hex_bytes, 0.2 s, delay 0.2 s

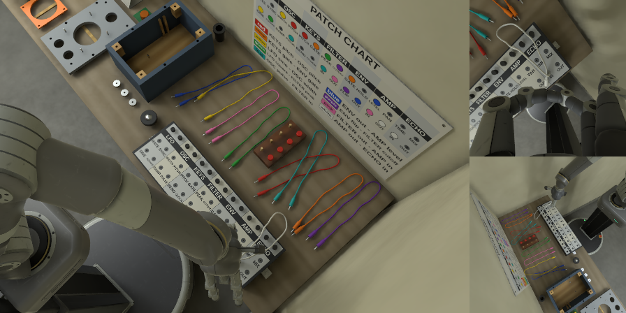R -29 1041 78, 15 99 -5, -8 -4 -100, 0, tips 0 -12 157, 30 106 172, 0 6 158, -30 97 175. Base. Camera 1184, -2 95 32, 100 2 0

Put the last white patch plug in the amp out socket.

7F57FD887800800800FAD80074483380089B7908008F485A8008C1783800800800
